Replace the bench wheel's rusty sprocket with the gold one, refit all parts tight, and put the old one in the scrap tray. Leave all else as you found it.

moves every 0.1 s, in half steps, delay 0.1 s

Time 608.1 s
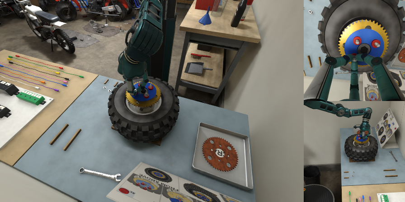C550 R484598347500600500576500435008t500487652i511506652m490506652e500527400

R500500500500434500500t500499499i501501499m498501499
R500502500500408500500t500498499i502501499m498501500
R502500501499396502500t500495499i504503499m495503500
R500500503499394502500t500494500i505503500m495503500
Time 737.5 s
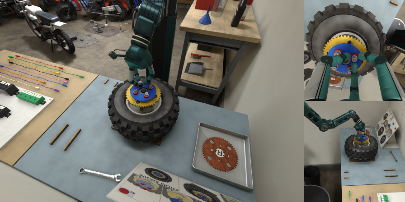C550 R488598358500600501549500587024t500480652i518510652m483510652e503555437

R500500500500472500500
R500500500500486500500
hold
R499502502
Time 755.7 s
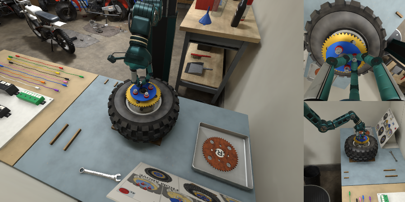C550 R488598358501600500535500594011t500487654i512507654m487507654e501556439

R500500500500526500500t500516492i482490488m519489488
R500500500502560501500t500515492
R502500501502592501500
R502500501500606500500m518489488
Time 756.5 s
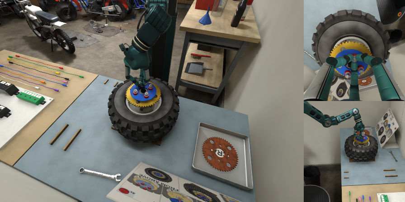C550 R488598359501600500599499514007t500489652i510506652m489506652e506547427

R501498498500604500500
R501498498503580500500
R500498500501550498500
R500498500500528500500
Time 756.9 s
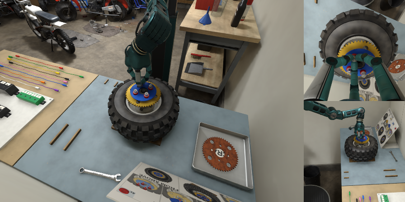C550 R488598359500600500583500444007t500489652i510506652m489506652e505531414

R500498500500514500500t500514492i483490489m517490489
Rt500513493i484490489m516490490
hold
hold
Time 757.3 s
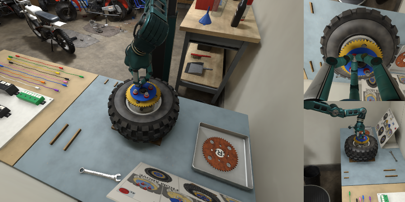C550 R488598359500600500574500433008t500489652i511506652m489506652e504527411

hold
R500498500500498500500t500507496i491495495m509495495
R501498498500492500500t500501500i499500500m501500500
R501500498500480500500t500499500i501500500m499500500
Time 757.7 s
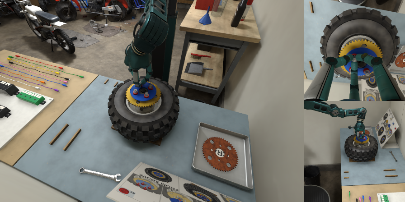C550 R488598359500600500575500434009t500488652i511506652m489506652e504527411

R500500500498464499500t500499500i501501500m499501500
R500500500498434499500t500499499i501501499m498501499
R500502500500406500500t500498499i502501499m497502499
R500502500500396500500t500494499i505503499m495503500
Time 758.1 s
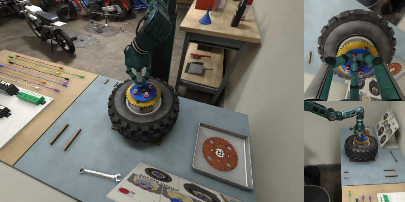C550 R488598358501600500595499468013t500485653i513508652m487507652e505536417

R500500503500394500500t500493500i506503500
R500500503499394502500t500496500i503502500
R499500502499394502500
R499500502500394500500t500501500
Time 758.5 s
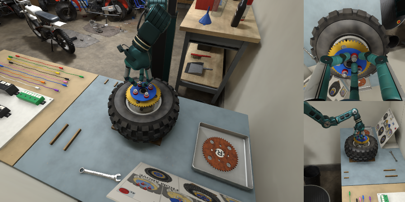C550 R488598358500600500588499547025t500479652i518510652m483510652e505550430

R499500502498398499500
R497500500498422499500
R498500499498450499500
R500502500500472500500
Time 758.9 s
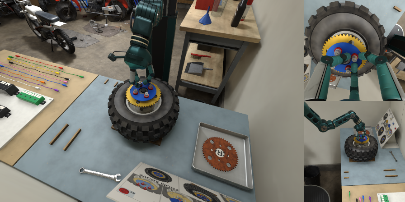C550 R488598358500600500540500591024t500480652i518510652m483510652e502556438

R499502502500486500500
R500500500
hold
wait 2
R500500500500502500500t500505500i497498500m504498500
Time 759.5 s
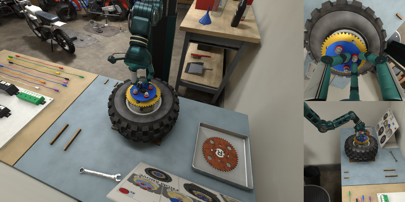C550 R488598358500600500531500595024t500480652i518510652m483510652e501557439

R500500500500504500500
R500500500500504500500t500505500i496498500m504498500
R500500500500504500500t500505500i496498500m504497500
R500500500500504500500t500505500i496498500m504497500
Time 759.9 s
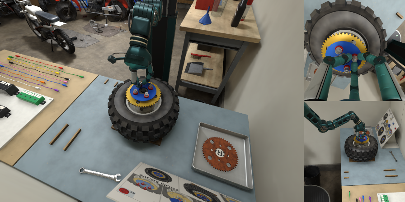C550 R488598358500600500533500594016t500485652i515509652m486508653e501556439

R500500500500506500500t500505500i496498500m501500500
R499500502500512500500t500501499i499500500m502499499
R500500503500526500500t500509495i489494494m513492493
R502502501502560501500t500517490i480489487m522487485
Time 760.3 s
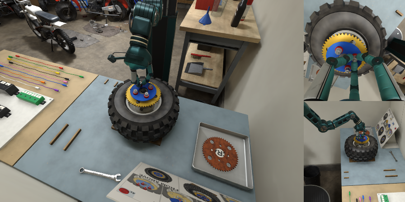C550 R488598358500600500539500592012t500487653i513507653m487508653e501556439

R502500501503592500500t500518490i480488486m523487485
R500500500500606500500t500518489i480488485m522487484
R500500500500608500500t500520488i477487484m525486482
R502498501502608501500t500522486i475485481m527484479
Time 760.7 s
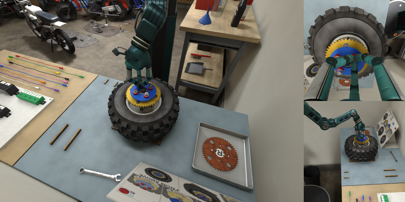C550 R488599358501600500585499553007t500489652i511506651m489506652e505552433

R501498498502610501500t500523486i474485480m528483478
R501498498502610501500
R501498498500604500500
R501498498500580500500
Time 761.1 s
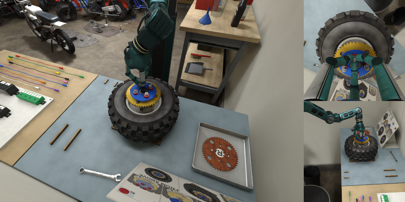C550 R488599359500600500596500473007t500489652i511506651m489506652e506539420

R501498498500552500500
R500498500501528498500t500521488i476486483m526485481
R500498500501514498500t500519489i479488485m523486483
R501498498500506500500t500516491i482489488m520487486
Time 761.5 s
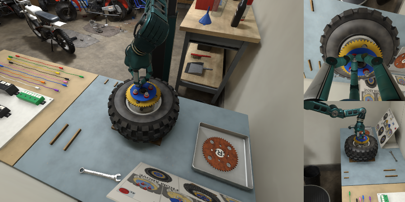C550 R488599359500600500576500435007t500489652i511506651m489506652e504527412

Rm520487486
Rm520487486
Rt500519489i479487485m523486483
Rt500513493i486492491m516490490
R501498498500496500500t500504498i495497497m506497497
